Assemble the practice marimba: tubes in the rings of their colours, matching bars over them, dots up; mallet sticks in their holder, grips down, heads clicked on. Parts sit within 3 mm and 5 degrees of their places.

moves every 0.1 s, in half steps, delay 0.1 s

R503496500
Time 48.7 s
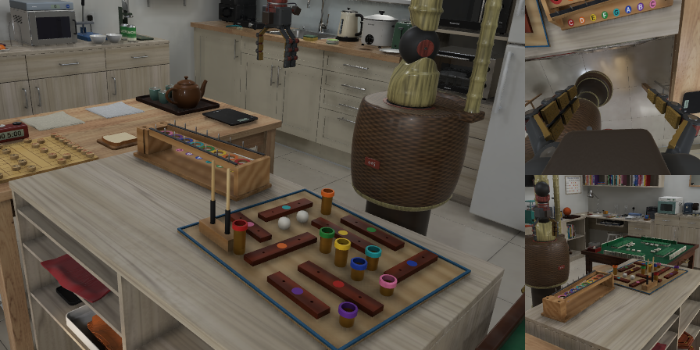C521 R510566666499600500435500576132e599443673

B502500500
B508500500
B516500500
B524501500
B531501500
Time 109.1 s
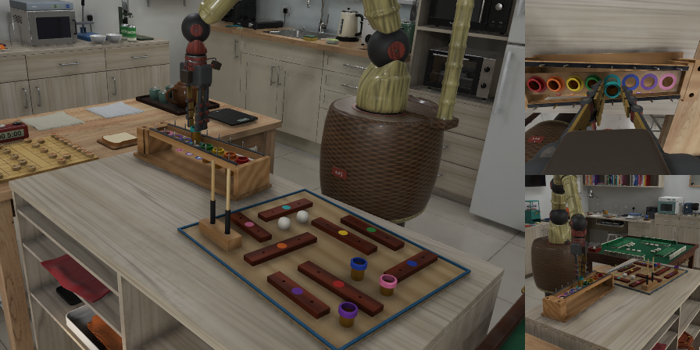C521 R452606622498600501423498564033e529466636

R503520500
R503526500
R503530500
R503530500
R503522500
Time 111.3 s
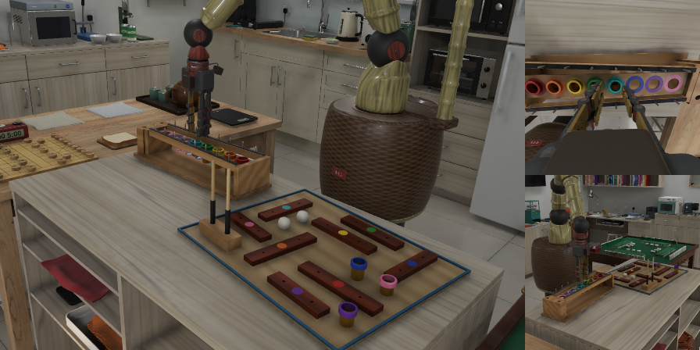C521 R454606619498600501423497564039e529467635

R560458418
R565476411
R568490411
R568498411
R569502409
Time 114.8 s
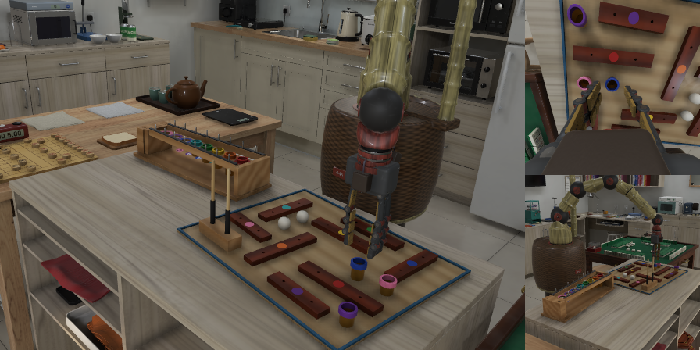C521 R557621480500600500423500564049e576487561

hold
hold
hold
R498496506
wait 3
R498506503
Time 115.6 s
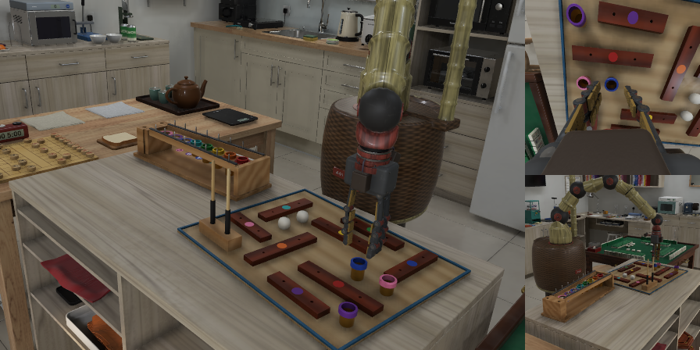C521 R557621480500600500423500564049e576487561

R498516503
R498526503
R499528502
R499524504
R500516503
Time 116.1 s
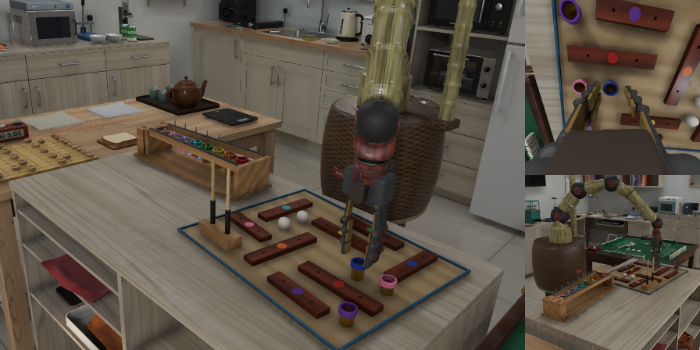C521 R556627480500600500423500564049e575490559

R500504503
R500498503
hold
R499496502498500499460
R499496502500500500460
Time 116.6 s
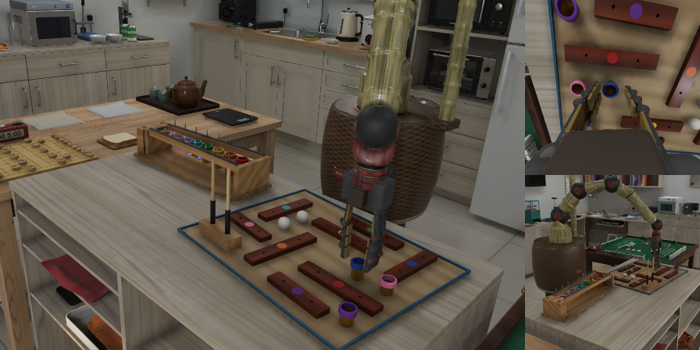C521 R556629480500600500423500564049e575492558

R500496503500500500460
hold
hold
R500494503500500500460
R500496503500500500465
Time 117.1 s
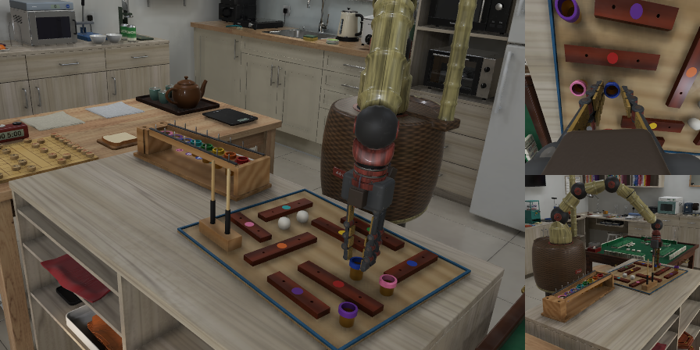C521 R556629480500600500423500564034e574492558

hold
hold
hold
hold
hold
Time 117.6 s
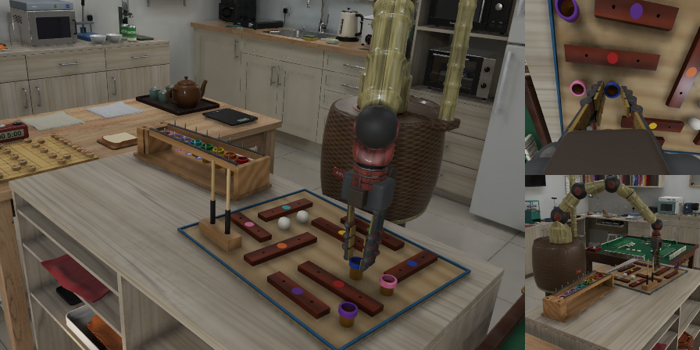C521 R556629480500600500423500564033e575492558

R500480503
R498460506
R488436516
R477424535
R461422553
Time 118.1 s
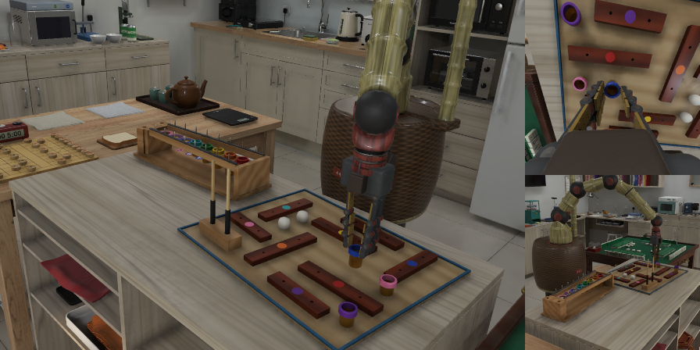C521 R555620482500600500423500564033e575487561

R450434572
R442450584
R438460586
R435470589
R434476590502500501500
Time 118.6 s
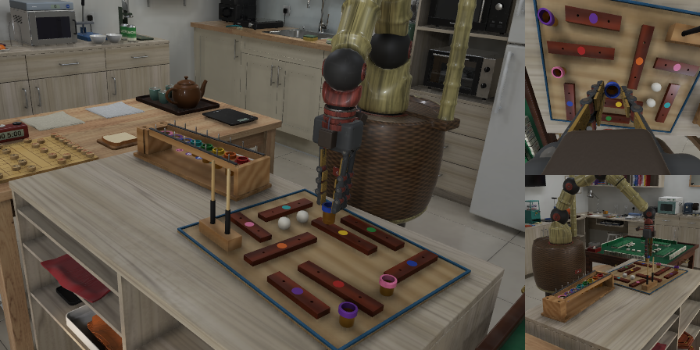C521 R540606501500600499423501564033e570472577

R434480593
R434482593
R434484593
R433484592
R433484592
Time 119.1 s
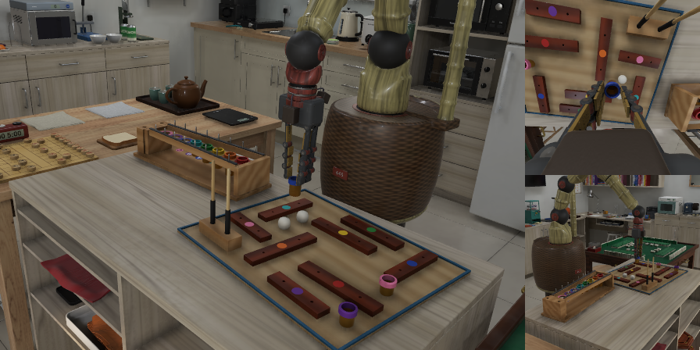C521 R522602525500600499423501564033e563464592

R433484592
R434484593
R433484592
R433484592
R433484592
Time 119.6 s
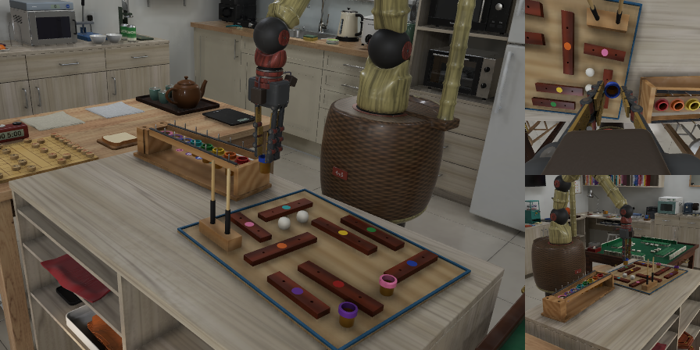C521 R504598549500600499423500564033e558459605

R433484592
R433482592
R433484592
R433484592
R433484592
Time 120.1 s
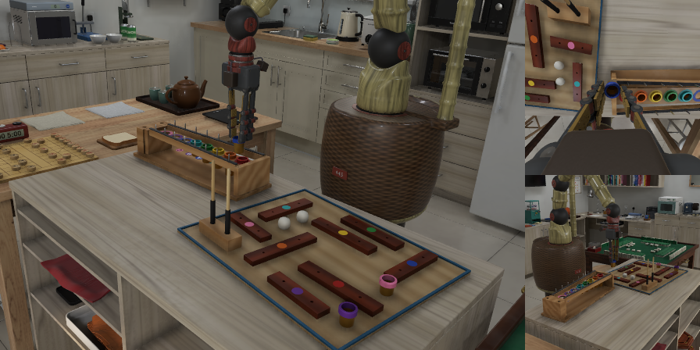C521 R486594573500600499423500564033e552456616

R433484592
R433484592
R433484592
R431484591
R432486589
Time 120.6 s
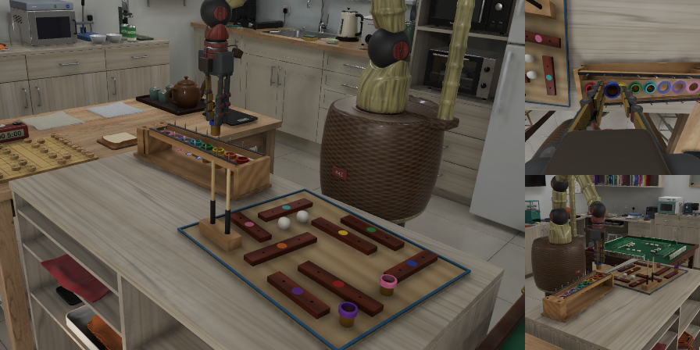C521 R467590597500600499423500564033e545457627

R434490590
R434496590
R435506589500500503500
R438518586
R449536574
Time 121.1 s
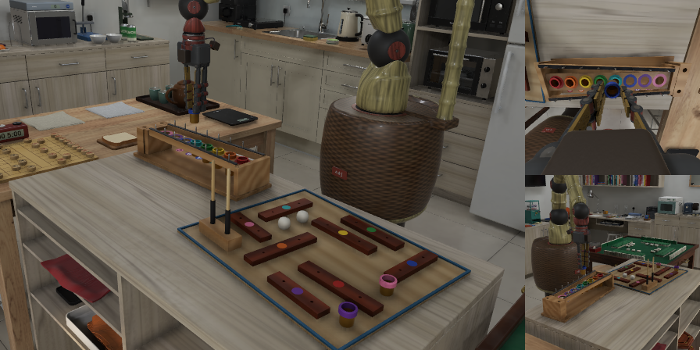C521 R449590620499600499423500564033e535460636

R460550558
R478554533
R492548511
R502534501
R503520500
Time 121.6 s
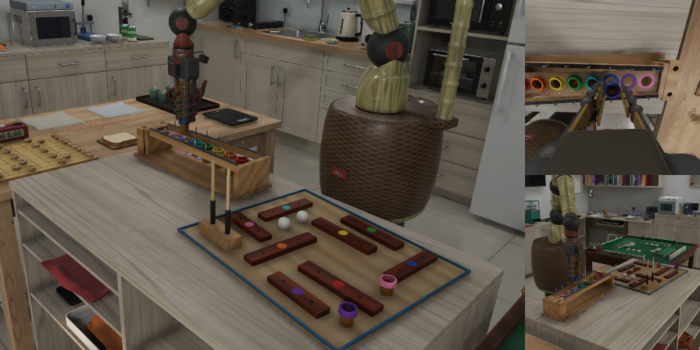C521 R441603631499600500423499564033e525469640

R502506501
hold
hold
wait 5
R504496498
R505496496
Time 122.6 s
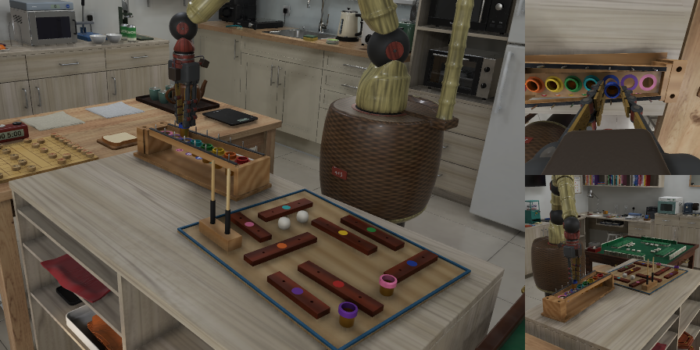C521 R441605631499600500423499564033e523470640

R505496496
hold
hold
R506504499
R508512499501500498500
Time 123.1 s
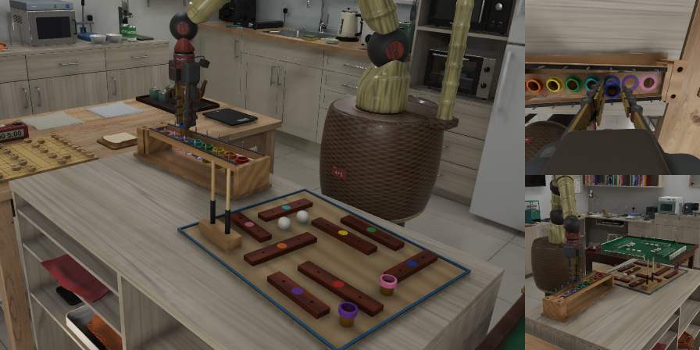C521 R441605631498600500423499564033e524470640

R507516498
R503514500
R503516500
R503520500
R503524500
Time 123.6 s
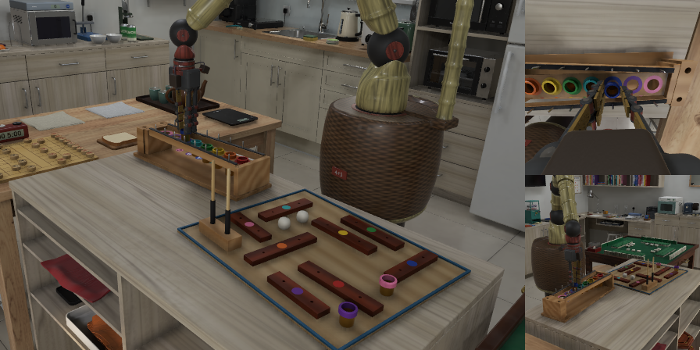C521 R442611630499600500423499564033e522473640

R503526500
R503520500
R503512500
hold
hold
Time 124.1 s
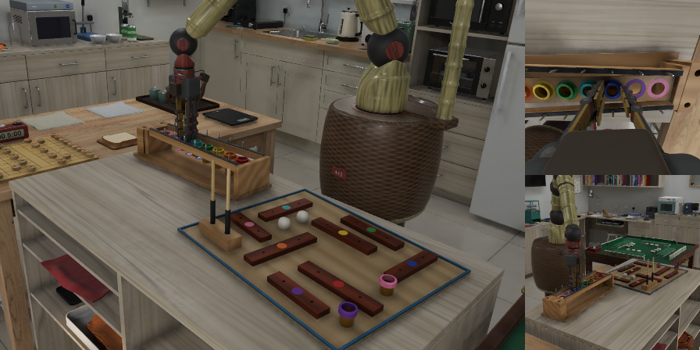C521 R442616630499600501423499564033e519476639

R503498500500500500510
R503498500500500500506
hold
hold
hold
hold
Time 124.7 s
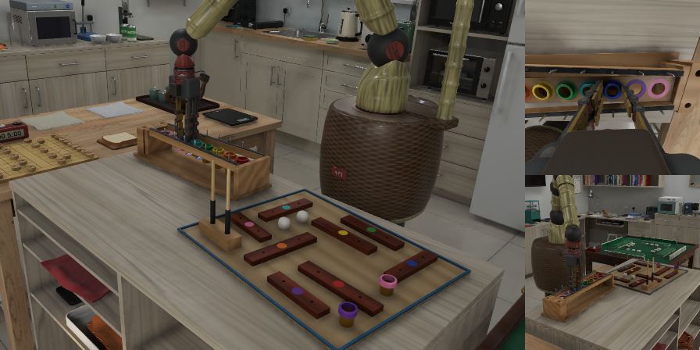C521 R442617630499600501423499564041e519476639

R504488501
R504474501
R506456495
R510438483
R524432460500500500510
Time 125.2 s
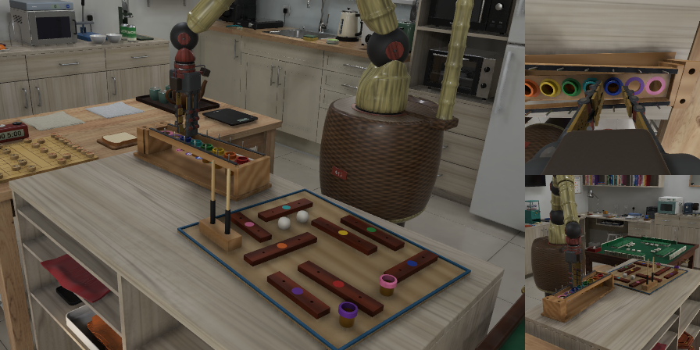C521 R443611630499600500423499564039e521473639

R539438432
R549454412
R555472401
R556486400
R557496401
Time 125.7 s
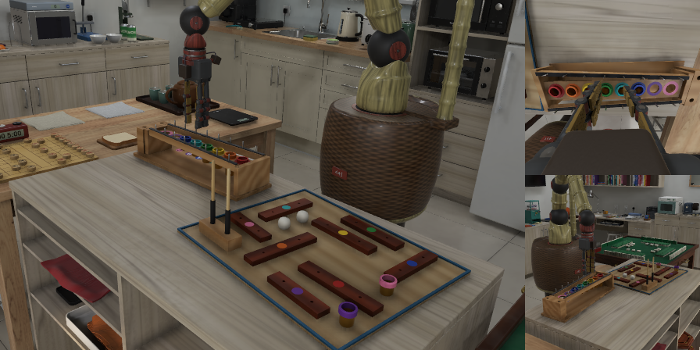C521 R454599609499600501423499564048e532464632

R556500400
R559506399
R557506398
R557506398
R557506398
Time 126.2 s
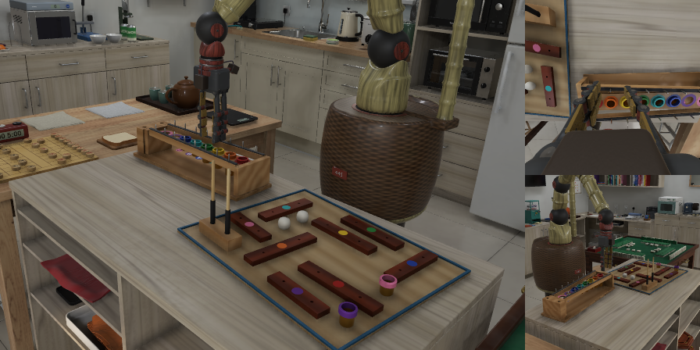C521 R469600582499600501423499564049e539463620

R557506401
R556506400
R556506400
R556508400
R555508401
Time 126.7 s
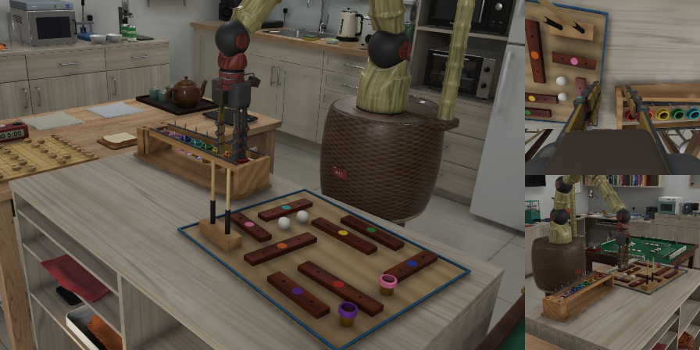C521 R484603555499600501423499564049e545464607

R555506401
R555506401
R555506401
R555506401
R555506401
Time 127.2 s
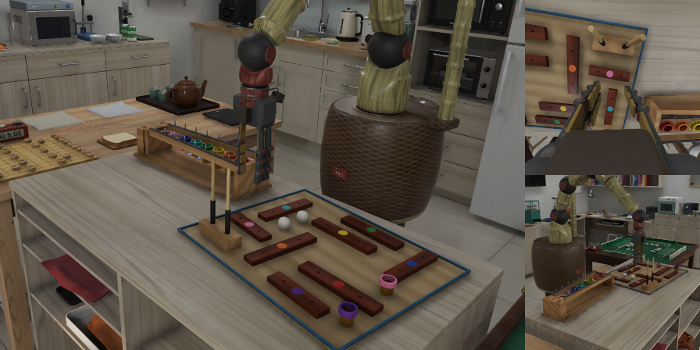C521 R499605528499600501423499564049e550469592

R555506401
R554506403
R554506403
R554506403
R555506401
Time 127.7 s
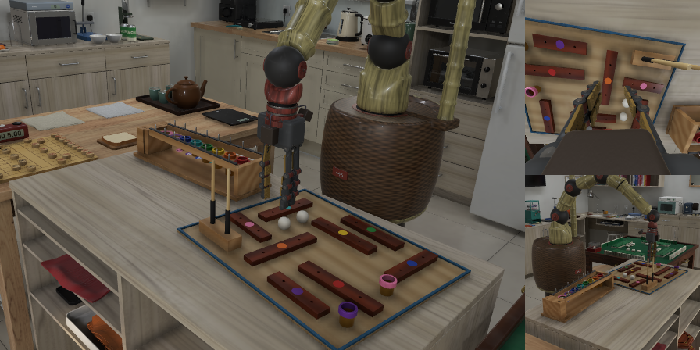C521 R514608501500600501423499564049e555477577

R556506402
R555506401
R554506403
R555508404
R555508404
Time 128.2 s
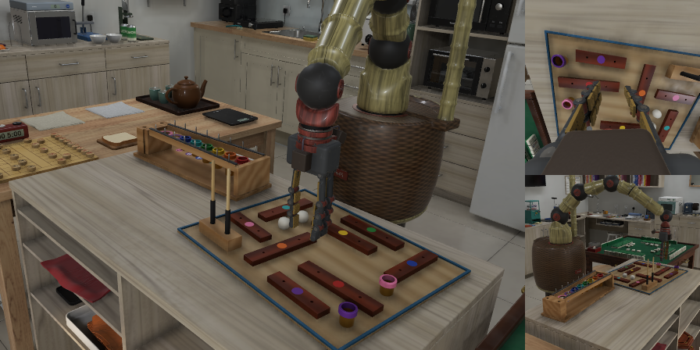C521 R529610473500600501423499564049e562490562

R554512403
R551514406
R550520415
R542524429
R532528446
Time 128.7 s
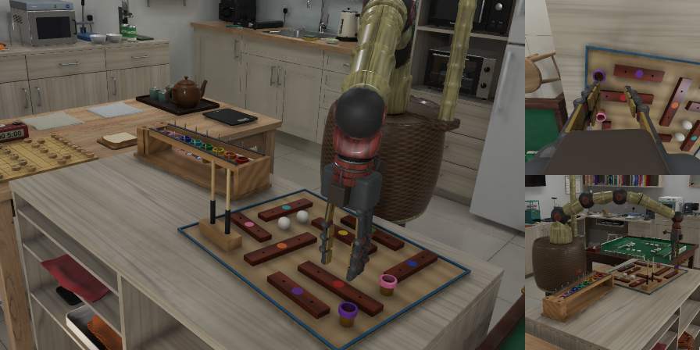C521 R543615448500600501423499564049e568511546

R519526467
R509524487
R503514500
R501504506
hold
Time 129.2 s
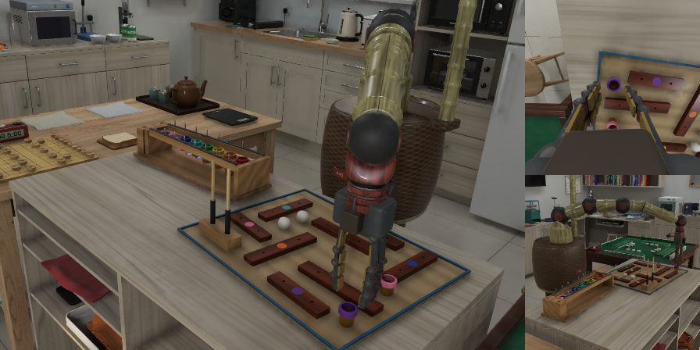C521 R547622441500600500423500564049e570526541

hold
hold
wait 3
R500494510
R499494512
hold
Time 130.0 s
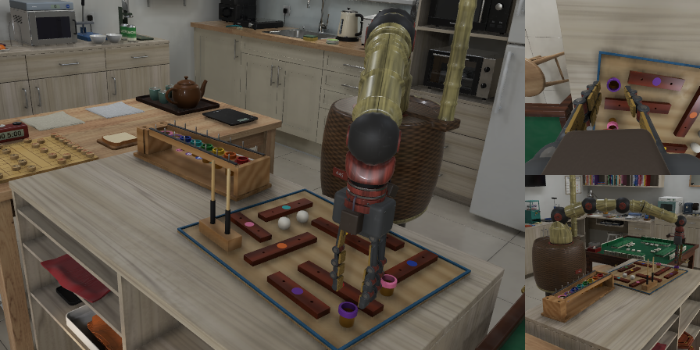C521 R547622441500600500423500564049e570526541

hold
hold
R498506506
R494514508499502502500
R496524509
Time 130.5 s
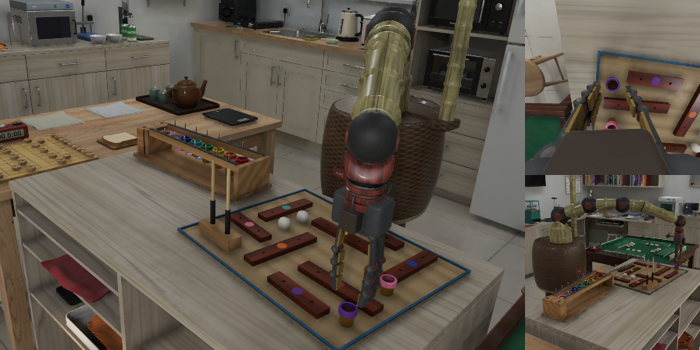C521 R546623442500600500423500564049e570525541

R497526508
R500524507
R499514504
R502504504
hold
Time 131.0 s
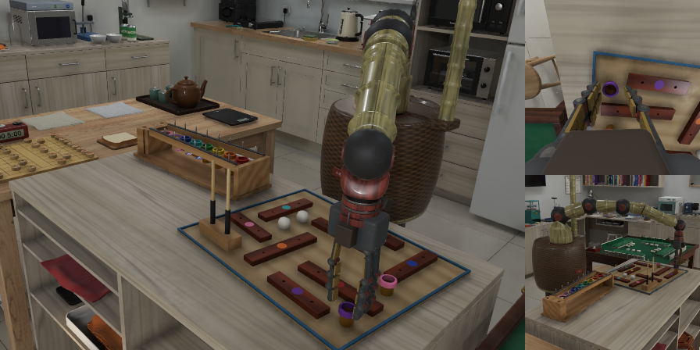C521 R545630442500600500424500565049e569529541

hold
R501494506500500500460
R501496506500500500460
R499496504500500500460
hold
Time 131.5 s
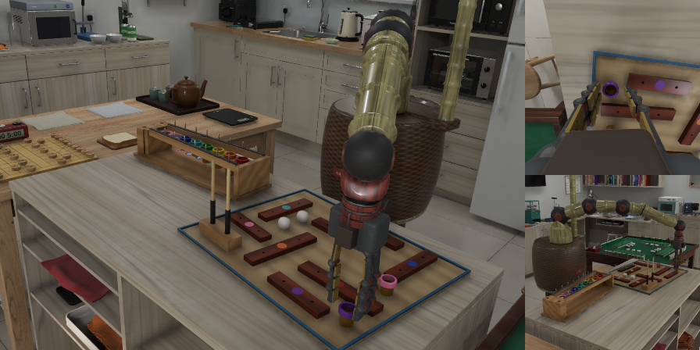C521 R546630442500600500424500565049e569529541

hold
R501494506500500500460
R501494506500500500462
hold
hold
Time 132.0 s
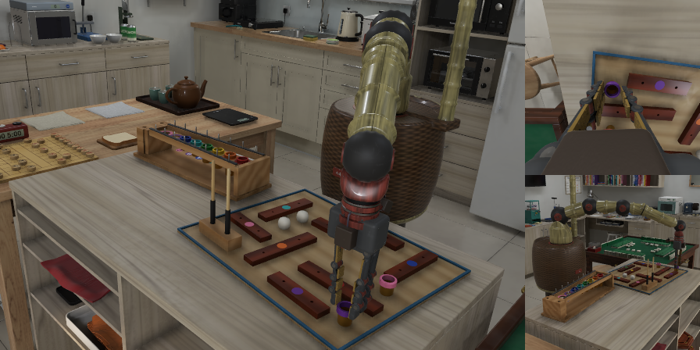C521 R545630442500600500424500565033e569530541

hold
hold
hold
R501480506
R499464512
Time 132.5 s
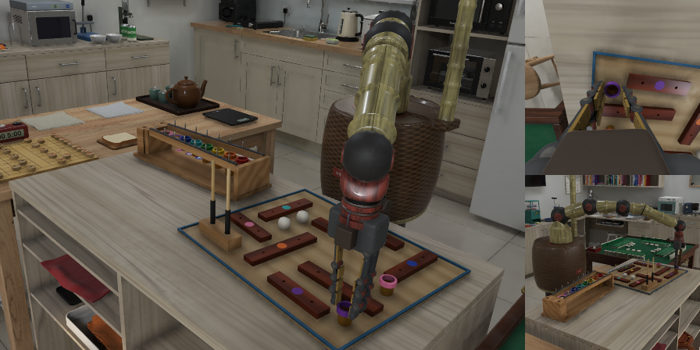C521 R545630442500600500424500565033e569530541

R490442527
R476434550
R460434575
R449446597
R441458608
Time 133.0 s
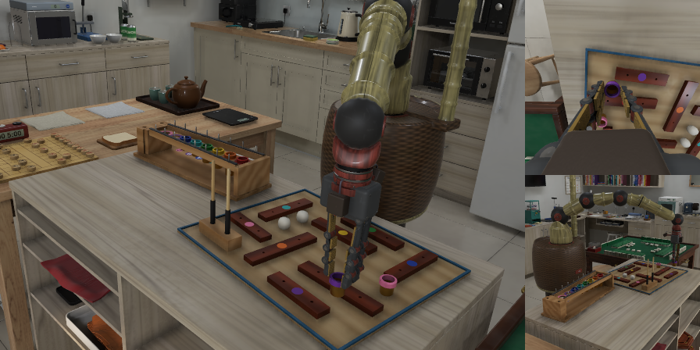C521 R540617451499600500424500565033e567510547

R440466610
R440474612
R440478612
R439480611
R439480611
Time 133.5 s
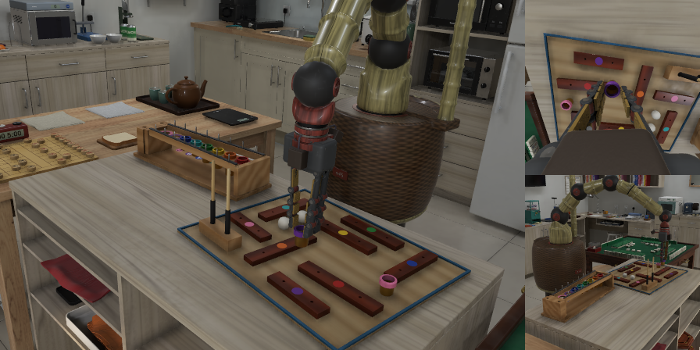C521 R524609480500600499424500565033e560487565

R439482611
R439482611
R439480611
R437480613
R437480613
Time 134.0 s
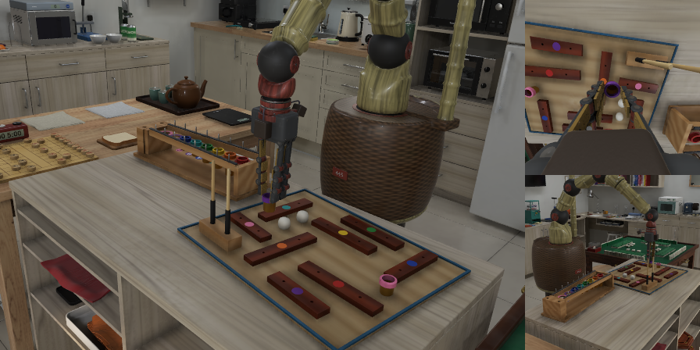C521 R507605509500600499424500565033e554475582

R439482611
R439482611
R439480611
R439480611
R439482611
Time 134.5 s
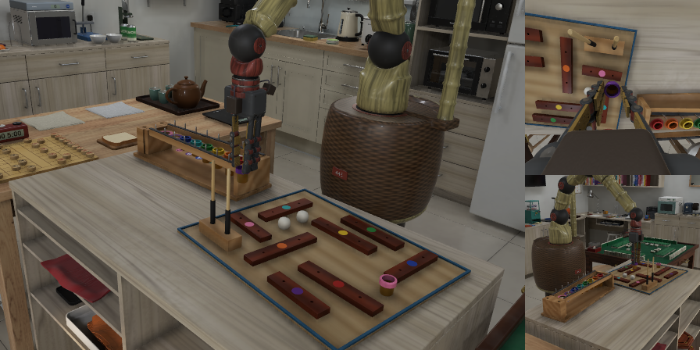C521 R490601538499600499424500565033e548467598

R439482611
R439482611
R436480612
R436480612500498500500
R437480610
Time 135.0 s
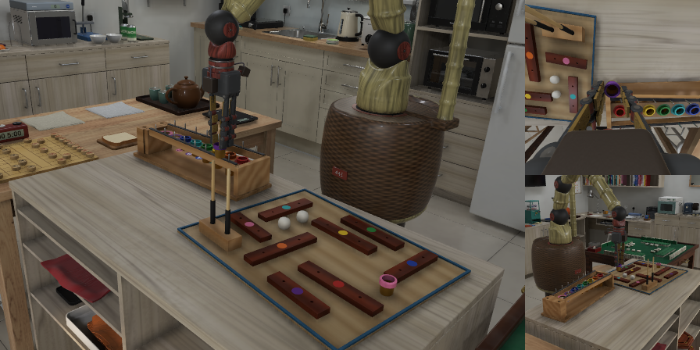C521 R474597567499600500424500565033e543462613

R439482611502500501500
R439482611
R439482611
R437482610
R437482610
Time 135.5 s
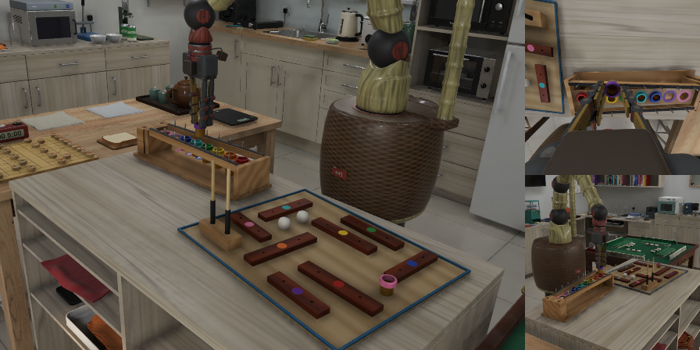C521 R457593597499600499423500564033e537462626

R440488610
R440494610
R441506605
R445518599
R457538580
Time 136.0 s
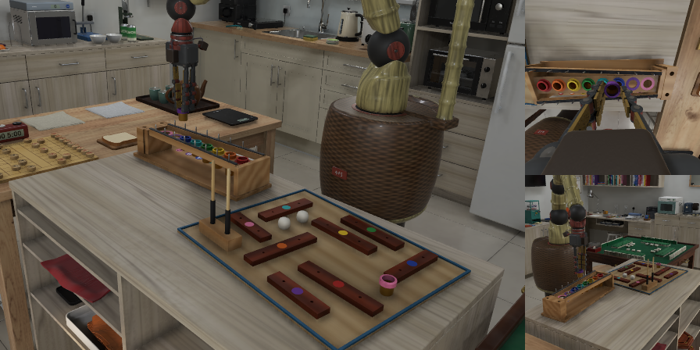C521 R440591626499600499423500564033e528466639

R470550558
R485552531
R493544512
R499530502
R501518498
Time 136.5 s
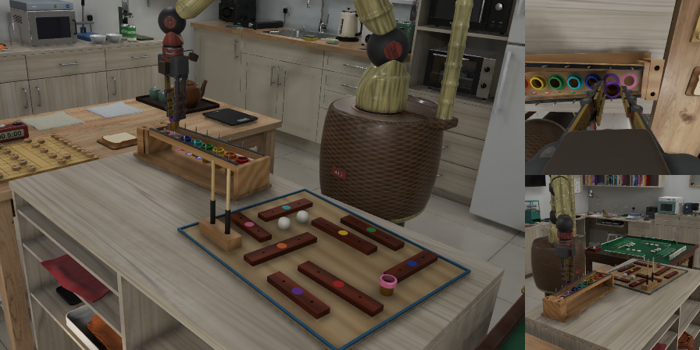C521 R432604640499600500423500564033e519474644

R503506500
hold
R503496500
hold
hold
hold
